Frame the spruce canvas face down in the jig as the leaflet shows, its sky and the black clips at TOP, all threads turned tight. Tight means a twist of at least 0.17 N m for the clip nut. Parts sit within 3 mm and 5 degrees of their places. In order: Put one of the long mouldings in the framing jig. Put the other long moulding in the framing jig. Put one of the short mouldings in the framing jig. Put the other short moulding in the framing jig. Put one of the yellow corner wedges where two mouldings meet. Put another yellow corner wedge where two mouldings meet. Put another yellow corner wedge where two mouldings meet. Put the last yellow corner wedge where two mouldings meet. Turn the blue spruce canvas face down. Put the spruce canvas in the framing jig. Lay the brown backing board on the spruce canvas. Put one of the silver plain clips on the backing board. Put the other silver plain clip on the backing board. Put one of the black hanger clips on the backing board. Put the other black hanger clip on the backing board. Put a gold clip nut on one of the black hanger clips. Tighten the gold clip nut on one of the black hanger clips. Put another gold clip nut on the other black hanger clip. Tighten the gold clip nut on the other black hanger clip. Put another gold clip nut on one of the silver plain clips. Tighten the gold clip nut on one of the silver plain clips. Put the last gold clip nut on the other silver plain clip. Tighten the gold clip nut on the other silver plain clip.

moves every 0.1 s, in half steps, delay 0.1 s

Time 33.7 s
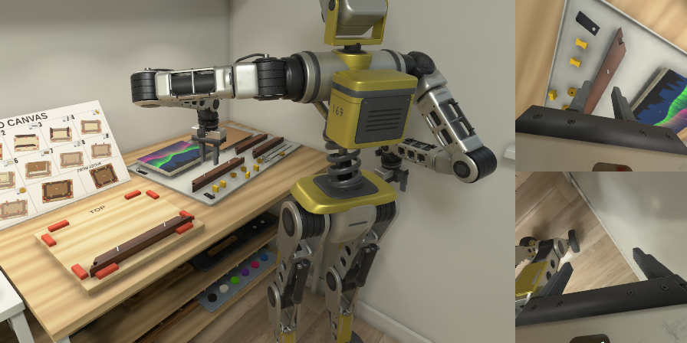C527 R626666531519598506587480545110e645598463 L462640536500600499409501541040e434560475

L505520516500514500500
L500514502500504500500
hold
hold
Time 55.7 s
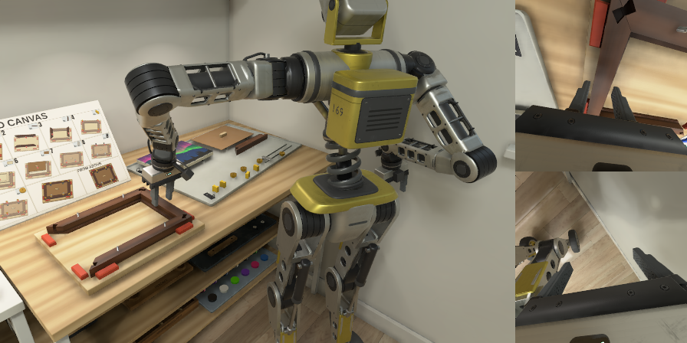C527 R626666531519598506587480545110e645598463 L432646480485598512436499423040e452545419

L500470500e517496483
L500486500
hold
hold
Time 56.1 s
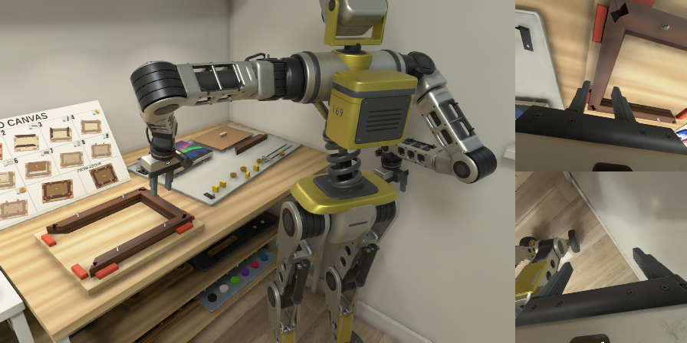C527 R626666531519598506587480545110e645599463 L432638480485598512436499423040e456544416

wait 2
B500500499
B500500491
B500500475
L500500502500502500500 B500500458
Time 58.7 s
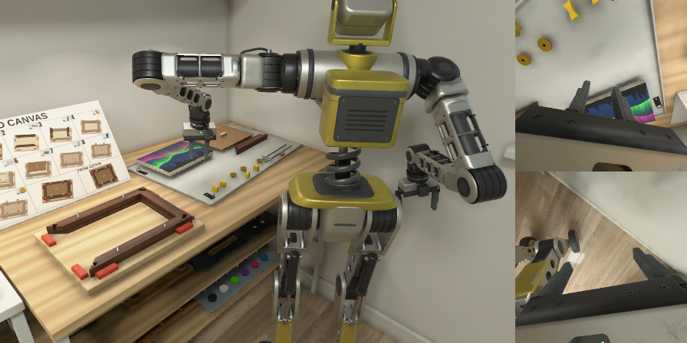C527 R641666506520598499597480512110e636599436 L452639544492599512403495476040e434549479

L557500602494540500500
L557500602494540500500
L559500600492538499500e529514620
L557500600492538499500
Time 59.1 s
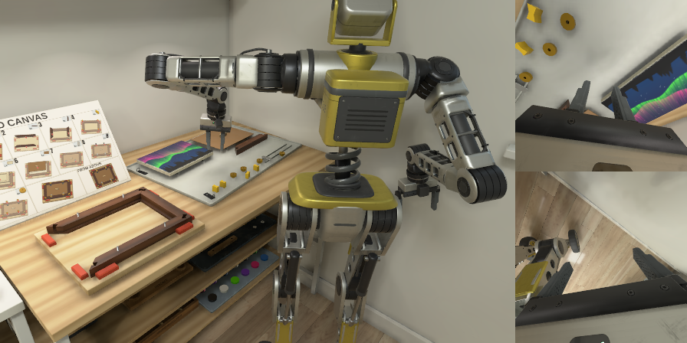C527 R641666506520598499597480512110e636599436 L466639569495600507401495509040e437555511

L557500602494540498500
L557502600494540498500
L555500598496538498500
L553502590496536498500
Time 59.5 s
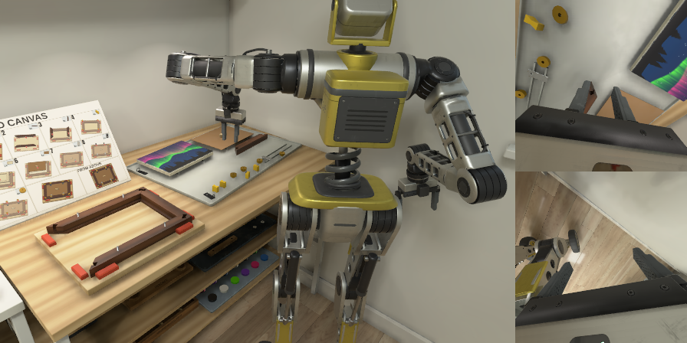C527 R641666506520598499597480512110e636599436 L478639591498600503407497537040e448558533

L543510575496530498500
L532518558498522498500
L519522535500512498500
L507520514e517506515
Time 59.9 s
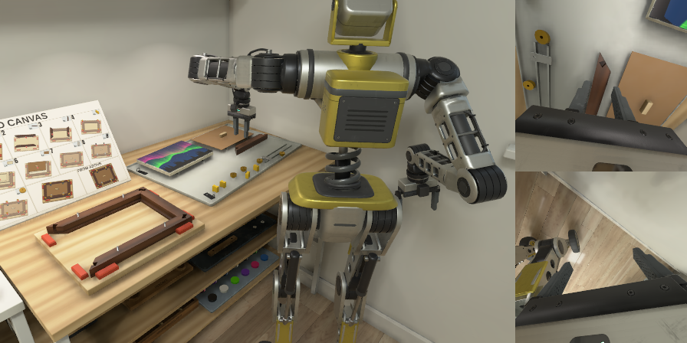C527 R641666506520598499597480512110e636599436 L486641604500600500416500554040e458561543

L500512504500502500500
L500504500
hold
hold
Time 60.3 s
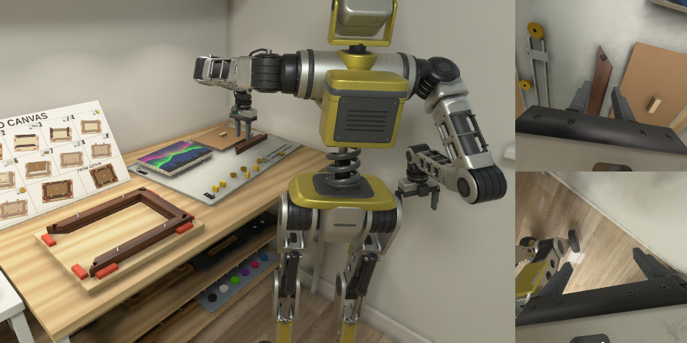C527 R641666506520598499597480512110e636599436 L487644606500600499417501556040e460562545

hold
hold
hold
L507500510
L514502521500498500500
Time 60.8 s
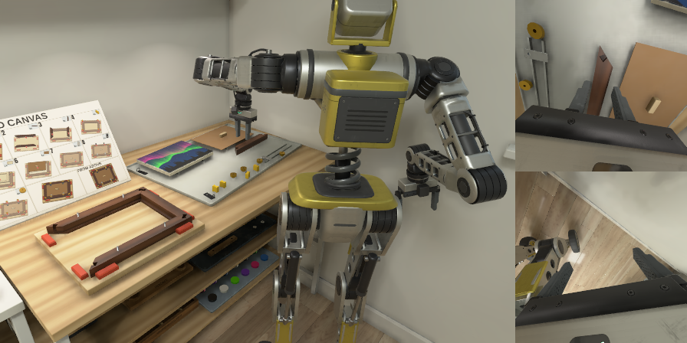C527 R641666506520598499597480512110e636599436 L488644607500600500417500556040e461562545

L527506536
L533512548502498500500
L531524544
L522534530
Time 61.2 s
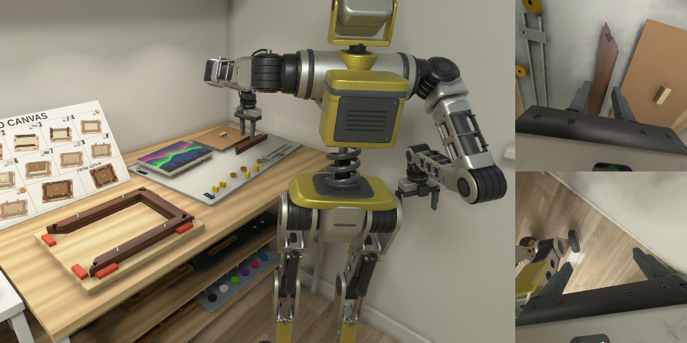C527 R641666506520598499597480512110e636599436 L493646614500600500416500555040e468565550

L511536515
L502534506
L500526502
L500518500
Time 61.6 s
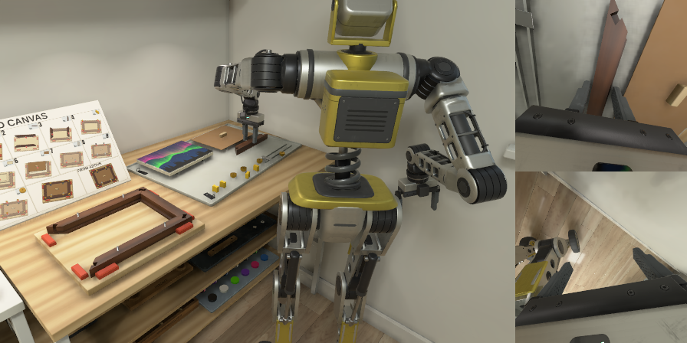C527 R641666506520598499597480512110e636599436 L495653617500600500416500555040e476570553

L500510500
L500504500
hold
hold
L500500500500500500460
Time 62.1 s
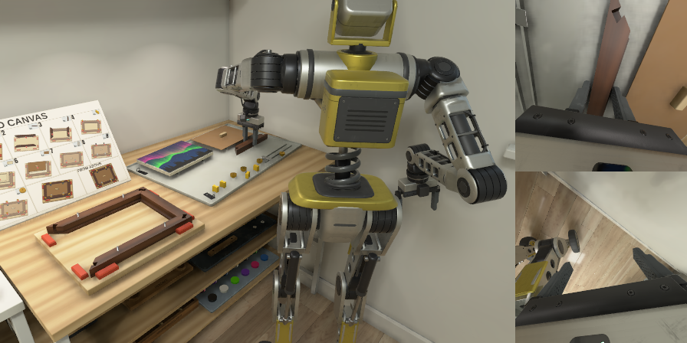C527 R641666506520598499597480512110e636599436 L495655617500600501416500555040e477571553

hold
hold
hold
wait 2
L500488498
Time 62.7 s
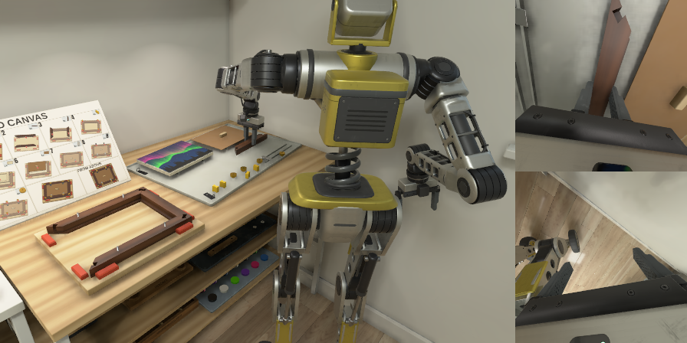C527 R641666506520598499597480512110e636599436 L495655617500600501416500555029e477571553

L500474498
L500454502
L500440502e482462503
L500436500
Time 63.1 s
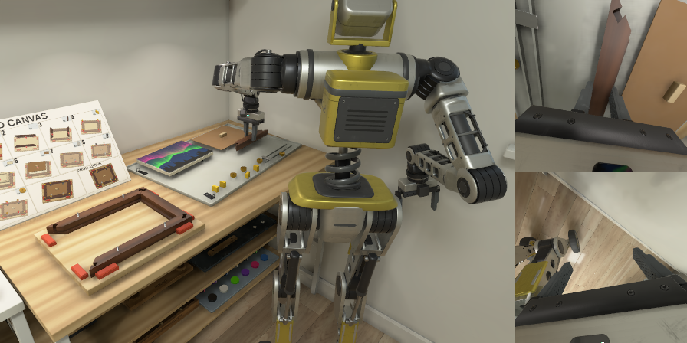C527 R641666506520598499597480512110e636599436 L495647617500600501416500555029e474566553

L500442498
L500458498
L500472500
L500486500
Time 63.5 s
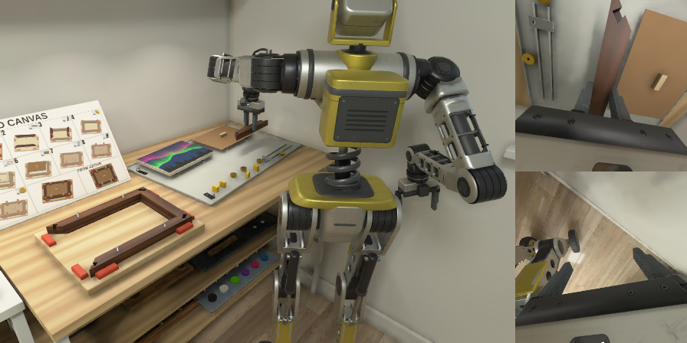C527 R641666506520598499597480512110e636599436 L495637617500600501416500555029e470561552

hold
hold
hold
B500500505
B500500519
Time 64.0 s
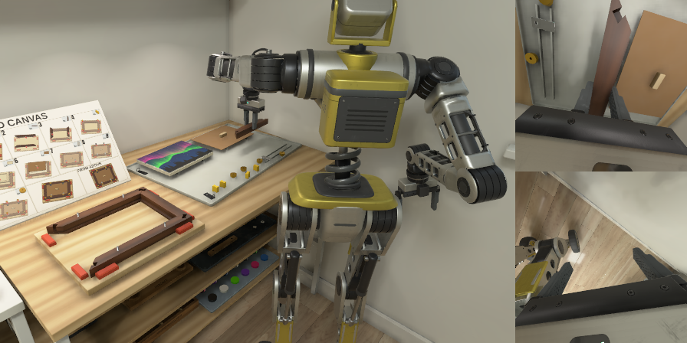C527 R641666506520598499597480512110e636599436 L495636617500600501416500555029e470561552

B500500537
B500500551
R498500502 L496500498 B500500557
B500500553
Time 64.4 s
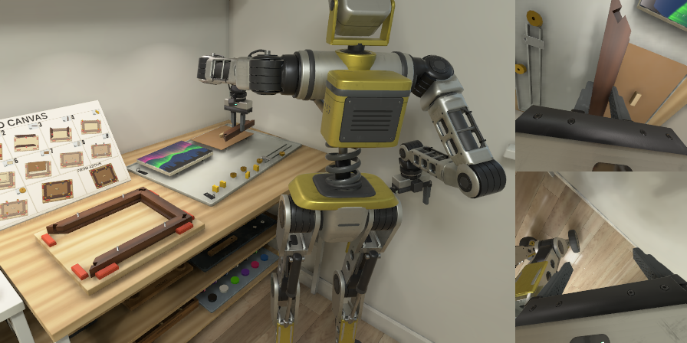C527 R637666515520598501595480523110e639599443 L479637608500600501410500545029e464561543

R500500500 L500498500 B500500541
B500500522
L504498502
R502500498 L504500504
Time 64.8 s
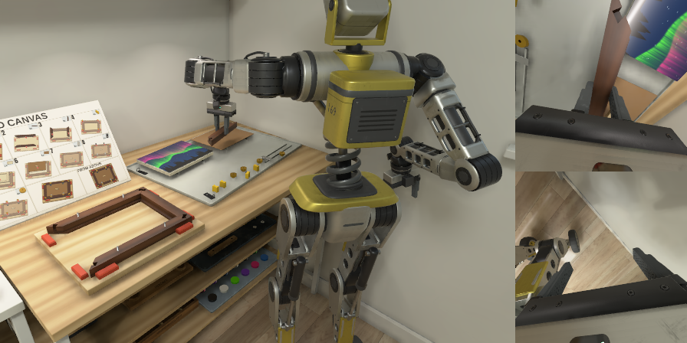C527 R632666523520598503592480533110e643599453 L466636599500600501406500535029e456561530

hold
R500500500
hold
hold
L500500498
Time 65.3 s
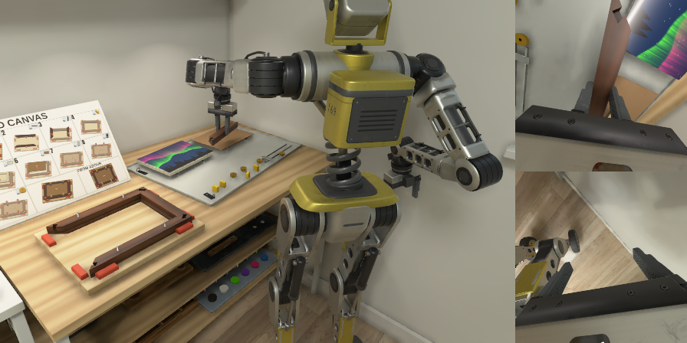C527 R633666522520598503592480533110e643599453 L467637599500600501407500535029e457561531

L495498490500492500500
L491498481500484500500
L481498463500470500500
L476498448500458500500
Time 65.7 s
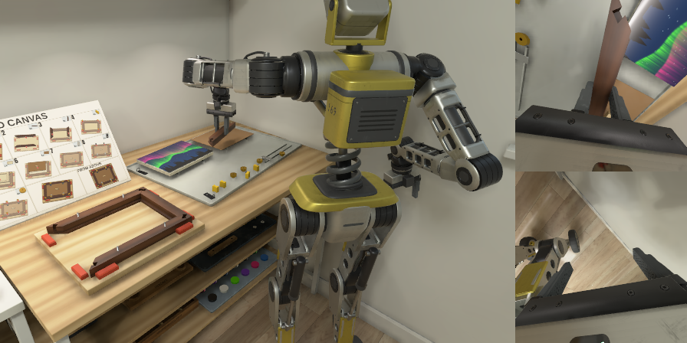C527 R633666522520598503592480533110e643599453 L465636596500600501404500528029e455561529

L469498436500450498500
L467498432500446498500
L467498428498442500500
L467498426498440500500e461488433
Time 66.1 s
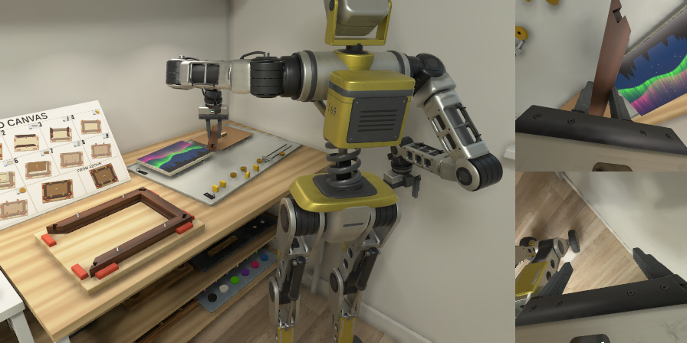C527 R633666522520598503592480533110e643599453 L459636583500600501400500490029e445559517

L465498424500440500500e465486432
L465498424500440498500e469488430
L465500424500440498500e473490428
L465498426500440498500
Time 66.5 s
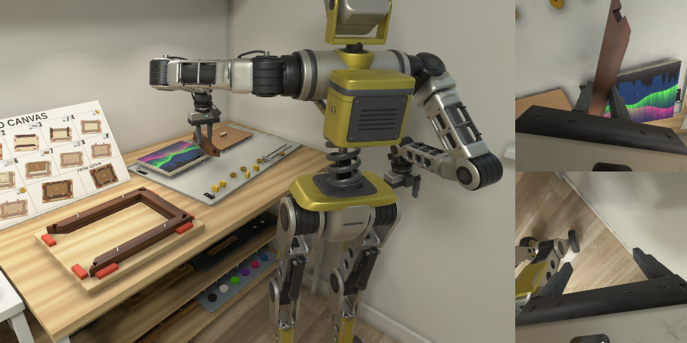C527 R633666522520598503592480533110e643598453 L451636567500600501415501448029e437557502

L465496426498440500500
L467496426498440500500
L467498426498440500500
L465498426500440500500
